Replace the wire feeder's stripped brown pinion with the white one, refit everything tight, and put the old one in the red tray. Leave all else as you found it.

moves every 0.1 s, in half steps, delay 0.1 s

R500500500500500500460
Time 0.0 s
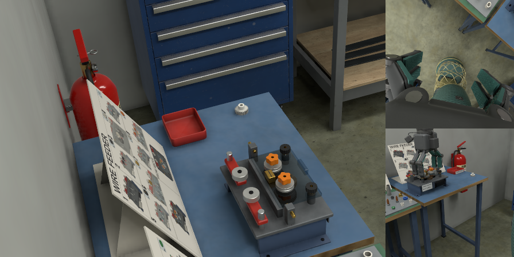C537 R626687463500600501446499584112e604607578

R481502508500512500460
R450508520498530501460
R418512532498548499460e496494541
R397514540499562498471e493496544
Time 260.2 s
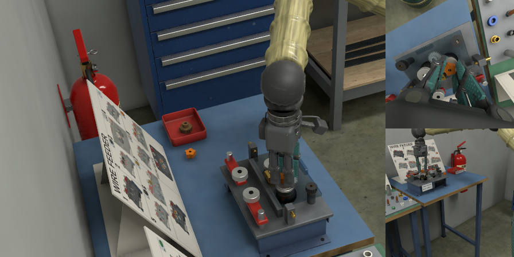C537 R526714485500600500452500412023e557648601

R500506500500610500500e526464488
R500504500500614500500
R500504500500614500500e530462482
R500504500500614500500
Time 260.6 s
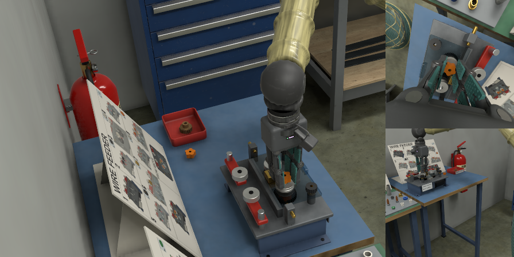C537 R526714486500600500403500475023e563639599

R499504498499614498500e535460477
R499504498499614498500
R499504498502614499500e539460471
R500504500502616499500
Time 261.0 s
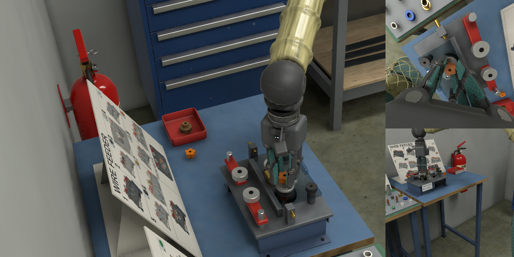C537 R526714486500600499417500556023e571630594

R500502500500618500500
R500502500500620500500e550460459
R499502498500618500500
R499502498500618500500
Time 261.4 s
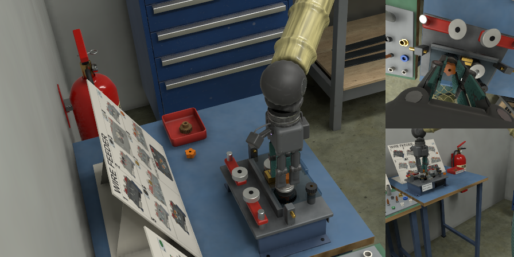C537 R526714486500600500490500599023e581622587

R499502498500618500500e556466449
R499502498500618500500
R500502500500618500500
R499502498500616500500e560480438
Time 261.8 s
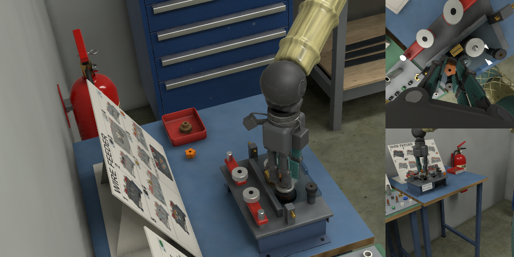C537 R526714486500600500570500571023e593614576

R499500498500582500500
R499500498500536500500
hold
hold
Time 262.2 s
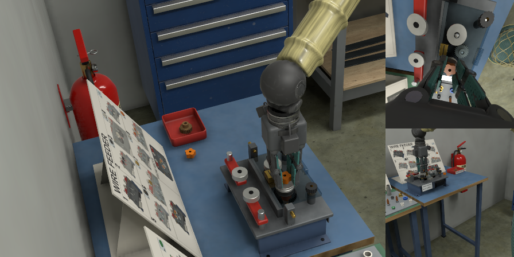C537 R526714486500600500598500519023e602611567

R499500498501450502513
R499500498501400502500e447518552
R500502500500380500500
R499500502500380500500e435528562
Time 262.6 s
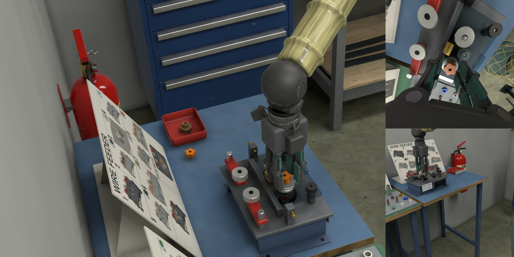C537 R526714485500600500585500552037e597613572

R500498500500380500500
R502500499500380500500e439538552
R500500500500380500500
R500500500500380500500e445542544
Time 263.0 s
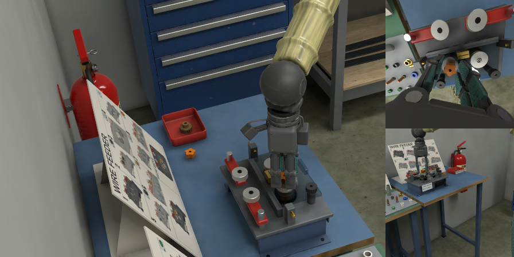C537 R526714485500600500512500599036e584620584

R502498499501382502500
R500502500500386500500e452544534
R500502500500386500500
R500500500500386500500e456546528
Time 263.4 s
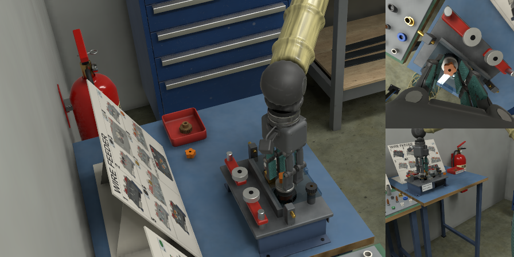C537 R526714486500600500431500572036e573628593

R502500499500386500500
R502500499500388500500e462544520
R502500499500390500500
R500500500500390500500e469540516
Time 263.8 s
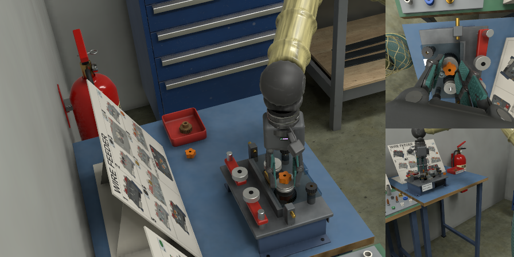C537 R526714485500600500400500495036e564638598

R500500500500390500500
R499502498500392500500e474538510
R501500498501392502500
R502500499500392500500e476538510
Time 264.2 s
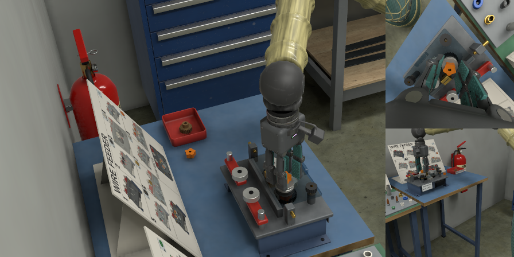C537 R526714485500600500435500424036e558646601

R502500499500392500500
R500502500500390500500e479536506
R502500499500390500500
R502500499500394500500e482534503
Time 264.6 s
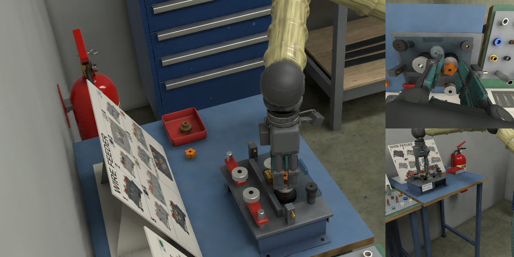C537 R526714485500600500511500401036e554653603

R502500499500396500464
R500500500500450500500
R500500500500534500500e504492499
R500500500500588500500
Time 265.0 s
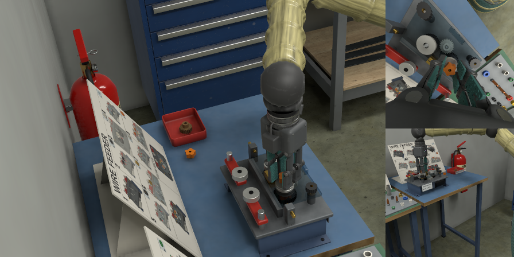C537 R526714485500600500569500427024e551659603

R500500500500606500500e515470495
R500500500500610500500
R500500500500610500500e519468494
R500500500500608500500
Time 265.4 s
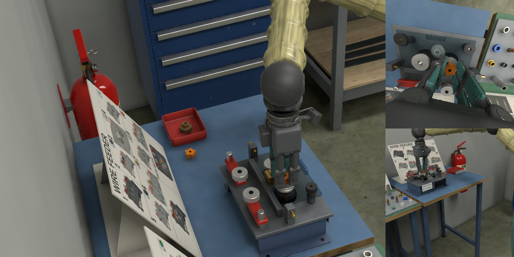C537 R526714485500600500503500400023e554653603

R500500500500608500500e520468492
R500500500500610500500
R500500500500610500500e524464489
R500500500500608500500
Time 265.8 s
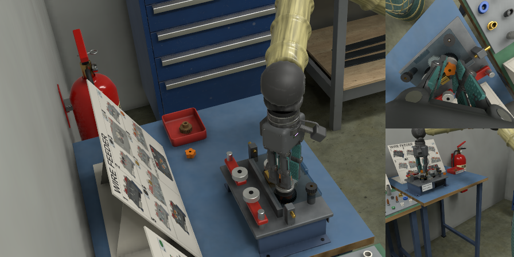C537 R526714485500600500429500429023e559645601

R500500500500608500500e527462485
R500500500500612500500
R500500500500614500500e533460479
R499500498500614500500
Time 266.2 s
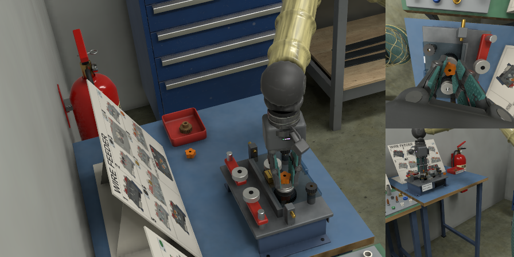C537 R526714486500600500400500504023e565637598

R500500500499614498500
R499500498499614498500e539458471
R500500500500614500500
R500498500500618500500e545460463
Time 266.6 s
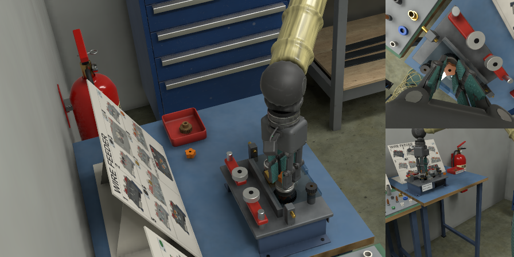C537 R526715486500600500437500578023e573628593

R499498498499618498500
R499498498499620498500
R499498498500620500500e558464449
R499498498500620500500
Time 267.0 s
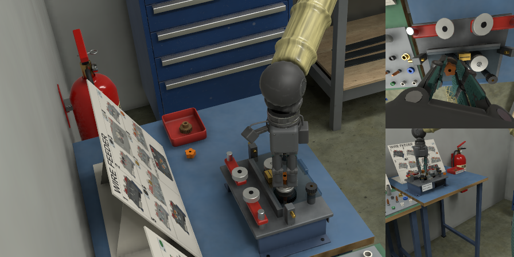C537 R526715486500600500521500598023e584619584

R500498500500620500500e560470442
R500500500502620499500
R500498500502604499500e556482443
R499498498502560501500
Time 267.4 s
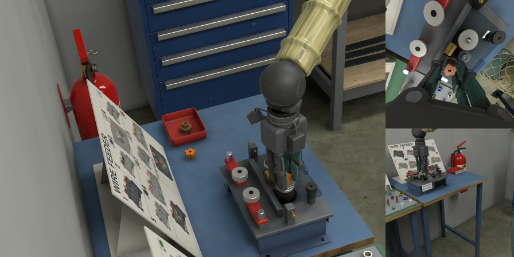C537 R526715486500600499590500544023e597613572

hold
hold
R500500500500500500500
hold
hold
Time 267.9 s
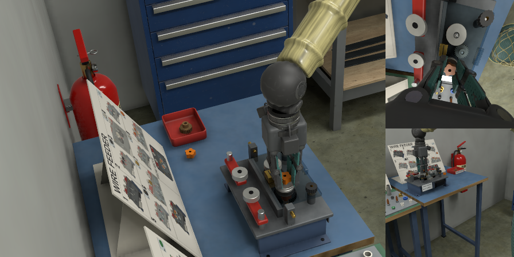C537 R526715486500600500598500518023e601612568

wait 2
R500500500500448500512
R499500498500398500500e447518552
R500500500500380500500e435526562
R500500500500380500500
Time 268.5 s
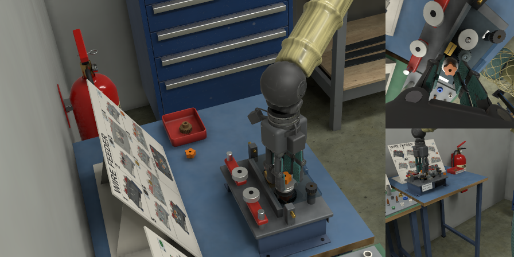C537 R526715486500600500579500562036e596613573

R501498498500380500500e440534556
R502498499500382500500
R500500500500382500500e442540549
R500500500500380500500
